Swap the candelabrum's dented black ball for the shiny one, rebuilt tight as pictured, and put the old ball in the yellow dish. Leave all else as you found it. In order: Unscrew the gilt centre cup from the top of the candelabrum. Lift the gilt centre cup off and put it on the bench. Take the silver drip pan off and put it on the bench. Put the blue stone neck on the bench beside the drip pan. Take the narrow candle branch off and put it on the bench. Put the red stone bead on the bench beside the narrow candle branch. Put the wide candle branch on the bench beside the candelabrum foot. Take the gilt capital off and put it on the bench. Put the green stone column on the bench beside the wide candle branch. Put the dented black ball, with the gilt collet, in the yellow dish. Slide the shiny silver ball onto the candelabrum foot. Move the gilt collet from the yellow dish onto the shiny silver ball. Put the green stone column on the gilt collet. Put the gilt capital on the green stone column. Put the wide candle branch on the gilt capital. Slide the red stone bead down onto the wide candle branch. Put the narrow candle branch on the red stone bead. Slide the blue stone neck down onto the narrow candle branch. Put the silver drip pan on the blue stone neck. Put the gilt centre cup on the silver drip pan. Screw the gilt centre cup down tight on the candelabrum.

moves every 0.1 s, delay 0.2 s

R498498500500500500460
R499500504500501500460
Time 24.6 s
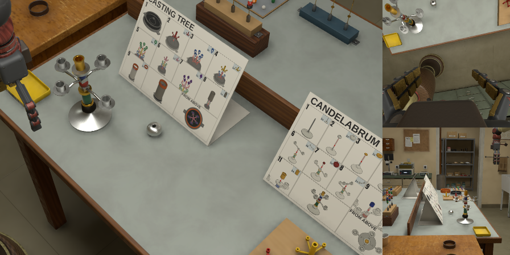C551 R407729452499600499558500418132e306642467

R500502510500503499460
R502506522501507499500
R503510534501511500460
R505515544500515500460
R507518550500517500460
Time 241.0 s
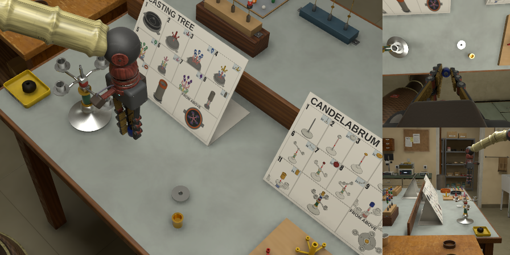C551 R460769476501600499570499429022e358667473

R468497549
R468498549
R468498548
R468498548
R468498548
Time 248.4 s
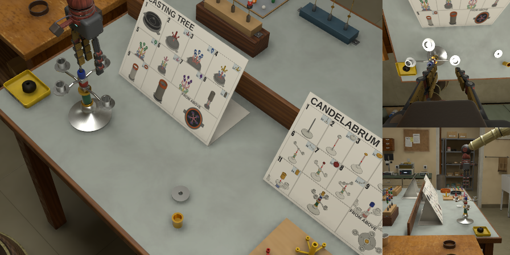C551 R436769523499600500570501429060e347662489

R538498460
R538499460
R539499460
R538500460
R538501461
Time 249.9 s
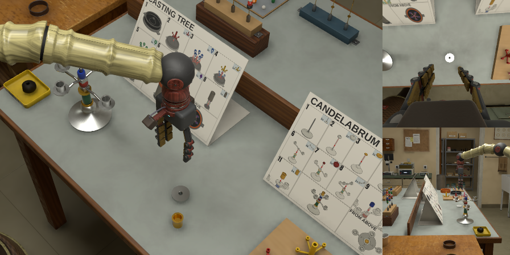C551 R491791468499600500570501429068e389703468

R499551499
R498544500
R497535501
R498523501
R498513501
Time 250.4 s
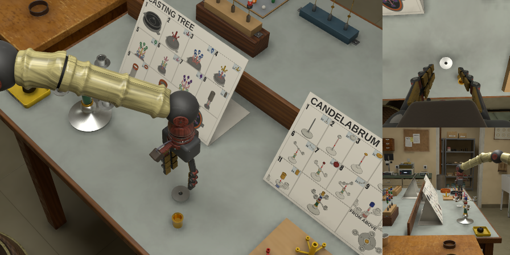C551 R493817466499600500570501429068e394715467

R498505501
hold
hold
hold
hold
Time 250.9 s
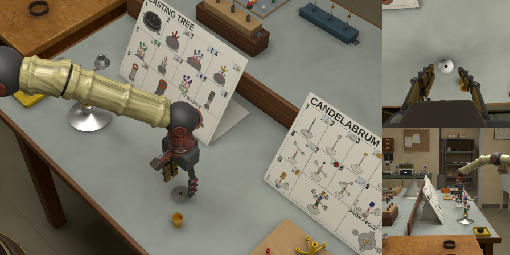C551 R493823466500600500570500429068e394717467

hold
hold
R498497501
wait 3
R498505500
R498512501
R497522501
R498525501500500499469
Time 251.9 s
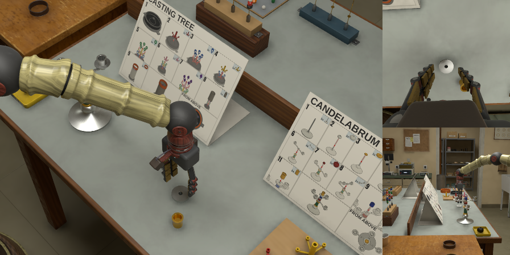C551 R493824467500600500570500429068e395718467

R498521500
R498512500
R498503500
R498499500
hold
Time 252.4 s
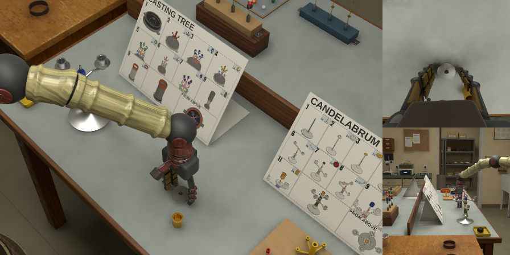C551 R493835467500600500570500429062e396723467

hold
hold
hold
R498491500
R498483500
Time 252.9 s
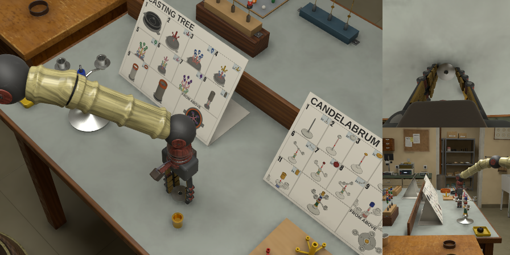C551 R493835467500600500570500429050e396723467

R499467500
R498455500
R499444500
R498441500
R498439501500499501500
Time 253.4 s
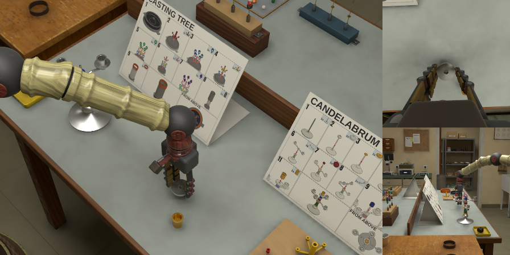C551 R493821467501600500570499429049e393713467

R498439502
R495440505
R491441509
R485444516
R479447522
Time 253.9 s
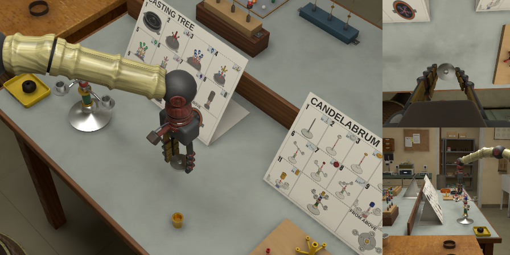C551 R492791468500600500571500429049e387699468

R471456529
R467464534
R463474539
R461482541
R459490543
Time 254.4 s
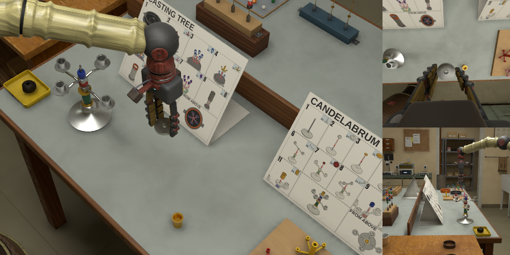C551 R479769481501600500571499429049e373680475

R459495543
R459497543
R458498543
R458497543
R458498543
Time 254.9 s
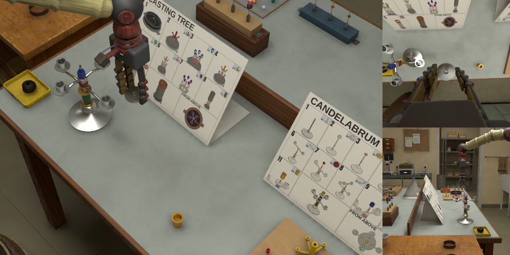C551 R459766503501600499571499429049e357668484

R459497543
R459498543
R460498543
R460498541
R465498535
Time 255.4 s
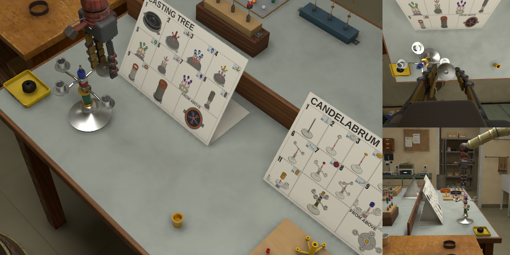C551 R438766525501600499571499429049e344661491

R472498528
R481498519
R489498512
R495498504
R498499500
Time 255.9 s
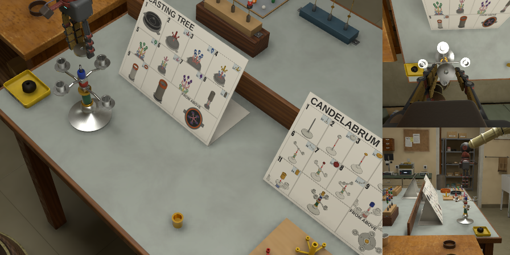C551 R423766541501600499571499429049e337658495

hold
hold
R499498499
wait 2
R500498498
hold
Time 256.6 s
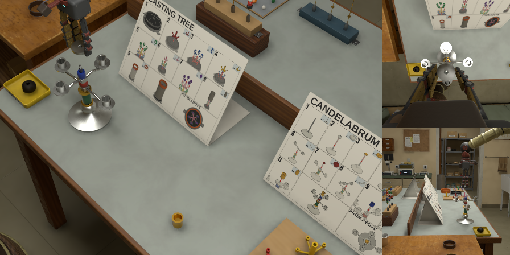C551 R423766541500600500571500429049e337658495

hold
hold
R499499499
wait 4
R498503497
R496509495
R493517493
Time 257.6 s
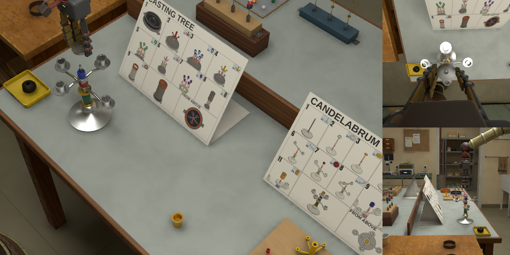C551 R423766541500600500571500429049e337658494

R493520492500501500500
R495519494
R498515497
R498514499
R498513499
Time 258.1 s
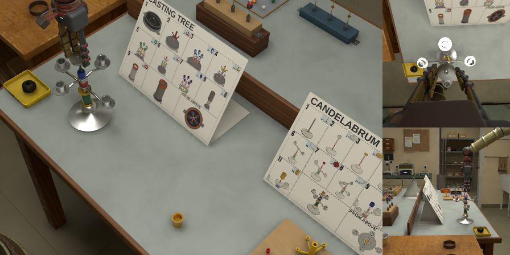C551 R421775539500600500570500429049e338660495

R499512499
R499512499
R499510499
R500508499
hold
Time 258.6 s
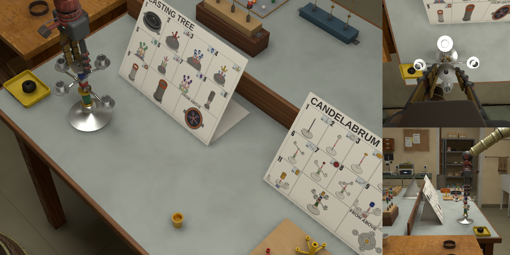C551 R421783539500600500570500429049e340662496

hold
hold
R499499499500500500516
hold
hold
hold
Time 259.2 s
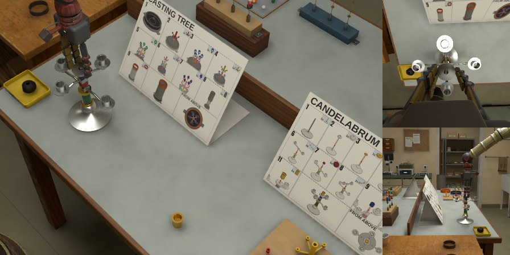C551 R421785539500600500570500429049e341662496

R499498499
hold
hold
hold
R500491499
R500483499
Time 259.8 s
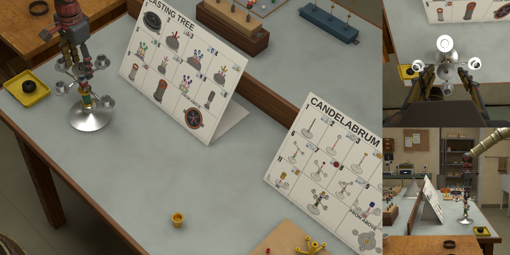C551 R420785538500600500570500429066e341662496

R501469497500499500500
R503462492500498500486
R514466479500496500500
R524480465500493500500
R533492455500491500500
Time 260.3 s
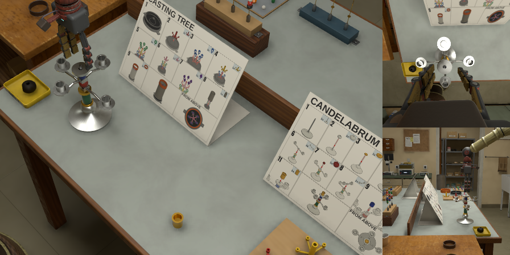C551 R423771535501600500572499431066e337658492

R536498451500490500500
R535500450499490500500
R533499451499489499500
R533498452499489499500
R533498452500490499500
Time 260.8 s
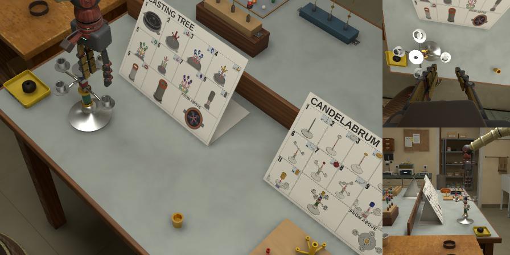C551 R441770511499600500583501445052e347662485

R534499452500490499500
R534499452499490499500
R534499452499490499500
R534499453499490499500
R533499453499489498500
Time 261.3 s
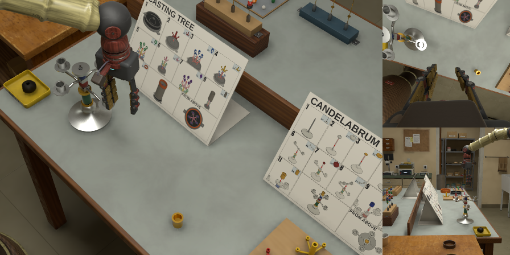C551 R459769486499600501592501461052e360669476

R533500453499489498500
R532504453499489499500
R532509454499489499500
R531518457500487499500
R528526460500486499500
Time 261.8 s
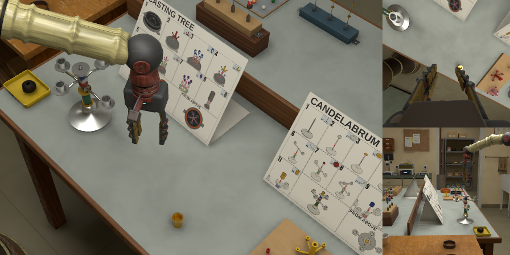C551 R477772462499600500598501480052e375682465

R523537466499486499500
R518544472499486498500
R512550481499487498500
R508553488500488498500
R503556495500488499500
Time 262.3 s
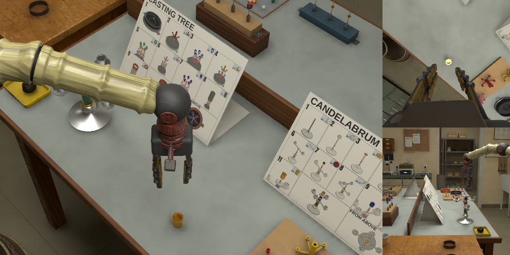C551 R490791445499600500600501505052e387701457

R500555499499489499500
R498549501499491499500
R497539502500493499500
R498526501500496499500
R498516501500497499500
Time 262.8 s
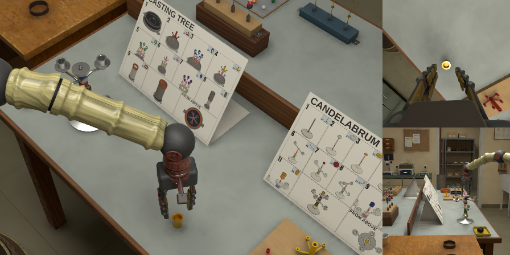C551 R491818443499600500597501523052e392714455

R498506501
hold
hold
hold
hold
